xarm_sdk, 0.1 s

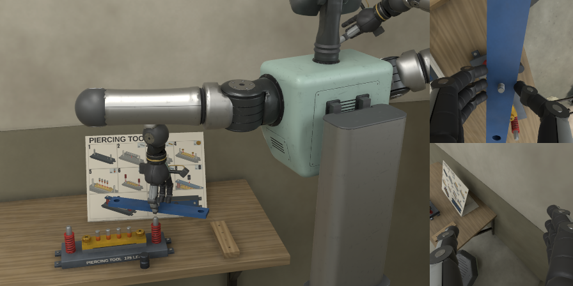R 412 -345 632, 71 33 -62, 52 -85 14, 126, tips 0 -75 145, 23 74 147, 0 74 147, -23 74 147. L 378 337 194, 1 0 -100, -75 66 -1, 38, tips 0 28 144, 23 -28 146, 0 -28 147, -23 -28 146. Base. Camera -1102 933 1106, 81 -43 -41, -47 -88 1
right.set_servo_cartesian([411.8, -344.8, 631.5, 167.6, -50.8, 41.0])
right.set_gripper_position(850)
right.move_thumb(0.0, -75.3, 145.1)
right.move_index(23.0, 73.6, 146.7)
right.move_middle(0.0, 73.6, 146.7)
right.move_ring(-23.0, 73.6, 146.7)
left.set_servo_cartesian([378.1, 337.4, 194.2, -179.6, 0.2, -131.2])
left.set_gripper_position(254)
left.move_thumb(0.0, 27.8, 144.5)
left.move_index(23.0, -27.6, 146.5)
left.move_middle(0.0, -27.5, 146.7)
left.move_ring(-23.0, -27.6, 146.4)
base.move(0.0, 0.0, 0.0)

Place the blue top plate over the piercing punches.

right.set_servo_cartesian([411.4, -345.3, 631.3, 167.6, -50.9, 41.0])
left.set_servo_cartesian([390.1, 393.2, 197.8, -179.4, 0.6, -120.7])
left.set_gripper_position(156)
left.move_thumb(0.0, -4.1, 129.8)
left.move_index(23.0, -9.0, 140.7)
left.move_middle(0.0, -7.4, 140.8)
left.move_ring(-23.0, -9.9, 141.4)
